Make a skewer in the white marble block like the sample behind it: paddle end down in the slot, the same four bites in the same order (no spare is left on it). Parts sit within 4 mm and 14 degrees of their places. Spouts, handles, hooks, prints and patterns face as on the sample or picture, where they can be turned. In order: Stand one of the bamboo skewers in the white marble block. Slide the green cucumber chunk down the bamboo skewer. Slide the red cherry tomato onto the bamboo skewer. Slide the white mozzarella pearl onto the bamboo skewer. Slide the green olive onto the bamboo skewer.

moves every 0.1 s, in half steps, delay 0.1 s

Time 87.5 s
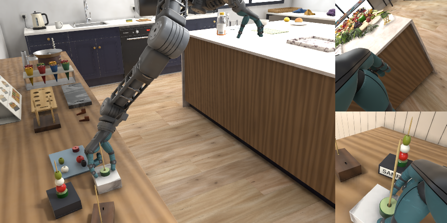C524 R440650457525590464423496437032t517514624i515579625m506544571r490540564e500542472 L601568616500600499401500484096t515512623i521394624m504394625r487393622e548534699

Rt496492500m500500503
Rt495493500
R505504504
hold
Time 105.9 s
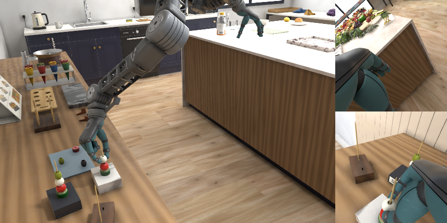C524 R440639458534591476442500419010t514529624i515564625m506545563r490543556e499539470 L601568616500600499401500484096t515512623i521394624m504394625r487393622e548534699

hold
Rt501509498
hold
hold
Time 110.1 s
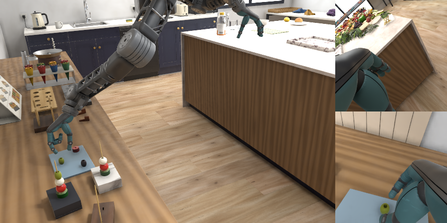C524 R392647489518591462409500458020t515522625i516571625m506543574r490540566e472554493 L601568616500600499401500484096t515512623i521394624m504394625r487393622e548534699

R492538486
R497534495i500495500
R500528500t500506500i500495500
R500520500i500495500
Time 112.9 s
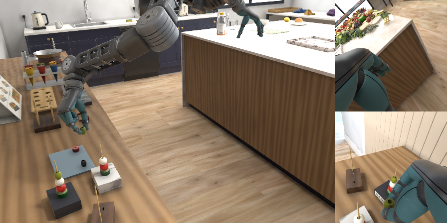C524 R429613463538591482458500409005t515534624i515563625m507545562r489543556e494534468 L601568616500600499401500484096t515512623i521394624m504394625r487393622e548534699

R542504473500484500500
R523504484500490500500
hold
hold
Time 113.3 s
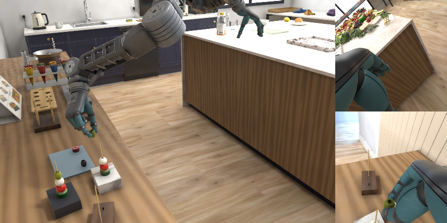C524 R435613459539591485465500406005t515534624i515563625m507545562r489543556e497532466 L601568616500600499401500484096t515512623i521394624m504394625r487393622e548534699

hold
R512504497
R523508496
R526512494
R520514495
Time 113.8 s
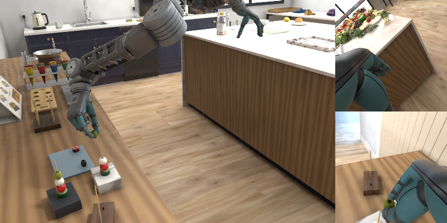C524 R438614459539591485465500406005t515534624i515563625m507545562r489543556e499531465 L601568616500600499401500484096t515512623i521394624m504394625r487393622e548534699

R511514496
R504514500
R501516502
R501518502
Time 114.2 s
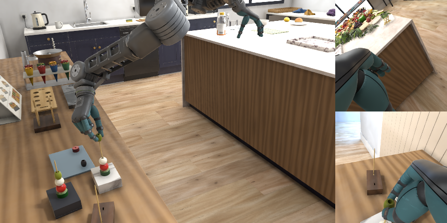C524 R440617458539591485465500406005t515534624i515563625m507545562r489543556e499531466 L601568616500600499401500484096t515512623i521394624m504394625r487393622e548534699

R500518500
R500516500
R500512500
hold
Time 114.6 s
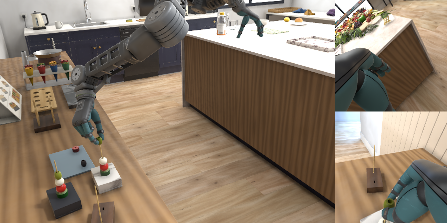C524 R440620458539591485465500406005t516534624i515563625m507545562r489543556e499533466 L601568616500600499401500484096t515512623i521394624m504394625r487393622e548534699

hold
hold
R501510502
R501520502
R502536503
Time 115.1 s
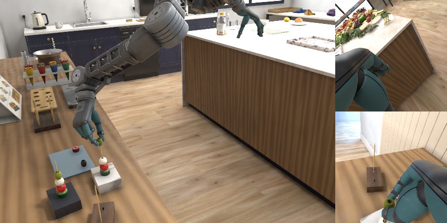C524 R440621458539591485465500406005t516534624i515563625m507545562r489543556e499534467 L601568616500600499401500484096t515512623i521394624m504394625r487393622e548534699

R504546502
R505550504
R507548503
R505538504
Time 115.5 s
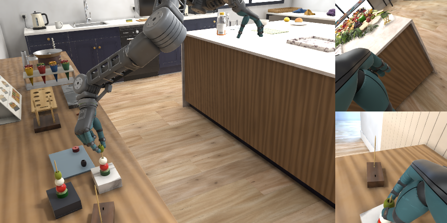C524 R440630458539591485465500406005t516534624i515563625m507545562r489543556e497538469 L601568616500600499401500484096t515512623i521394624m504394625r487393622e548534699

R504526502t499508498i501491497
R501514502
hold
hold
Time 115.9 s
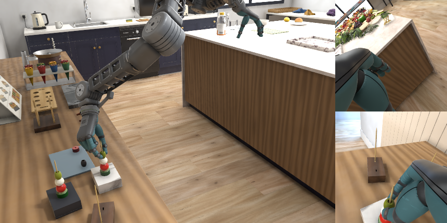C524 R440634459539591485465499406005t515533624i515562625m507545562r489543556e496540471 L601568616500600499401500484096t515512623i521394624m504394625r487393622e548534699

Rt500507498i501494498
Rt500502499i500498499
Rt500499500i500501500
Rt500497500i500503500
Rt500495500i500505500
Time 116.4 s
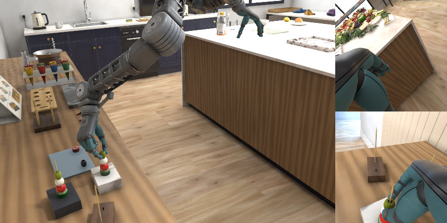C524 R441634459539591485465500406008t515532624i515564625m507545562r489543556e496540471 L601568616500600499401500484096t515512623i521394624m504394625r487393622e548534699

Rt500488500i500510500m500499505r500498504
Rt500490500m500498507r500499505
Ri500504501m500499508r500500507
Rt500498500m500499507r501499506
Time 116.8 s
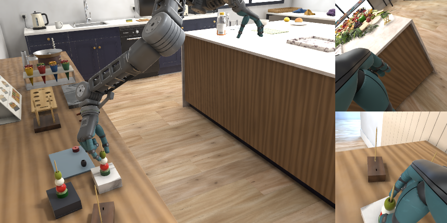C524 R441634459539591485465500406022t515521624i515574625m507544569r489542560e496540471 L601568616500600499401500484096t515512623i521394624m504394625r487393622e548534699

Rr501499505
R500498500m500500503
hold
R497498499
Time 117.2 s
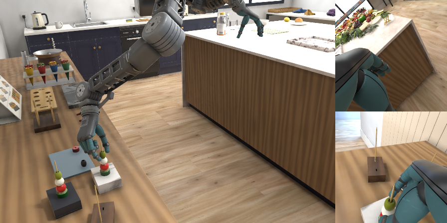C524 R441634459539591485465500406022t515521624i515573626m507543574r490541565e496540470 L601568616500600499401500484096t515512623i521394624m504394625r487393622e548534699

R486496504
R471490510
R451478520
R437468523r500500501
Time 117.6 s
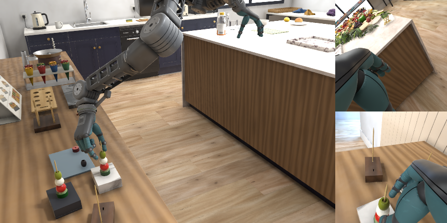C524 R436632461539591485465500406022t515521624i515573626m507543574r490541565e494541472 L601568616500600499401500484096t515512623i521394624m504394625r487393622e548534699

R431452525
R435444524
R452450517
R468468512
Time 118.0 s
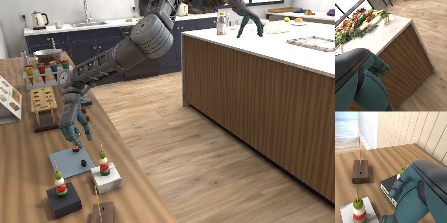C524 R423622465539591485465500406022t515521624i515573626m507543574r490541566e486541474 L601568616500600499401500484096t515512623i521394624m504394625r487393622e548534699

R487484505
hold
hold
hold
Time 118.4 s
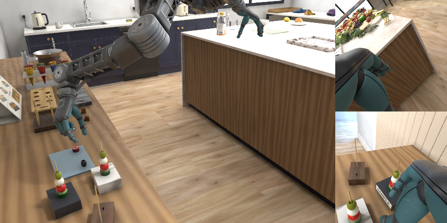C524 R421620466539591485465500406022t515521624i515573626m507543574r490541566e485541474 L601568616500600499401500484096t515512623i521394624m504394625r487393622e548534699

hold
hold
hold
hold
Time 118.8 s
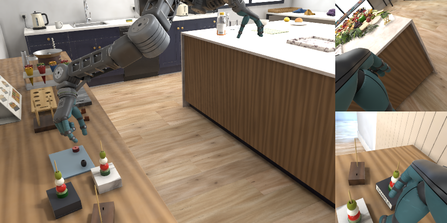C524 R421620466539591485465499406022t515521624i515573626m507543574r490541566e485541474 L601568616500600499401500484096t515512623i521394624m504394625r487393622e548534699

hold
hold
hold
hold
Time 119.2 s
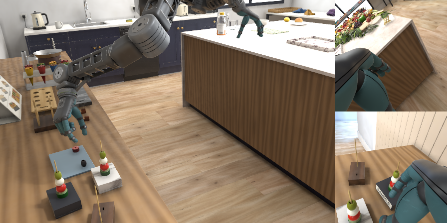C524 R421620466539591485465499406022t515521624i515573626m507543574r490541566e485541474 L601568616500600499401500484096t515512623i521394624m504394625r487393622e548534699

done
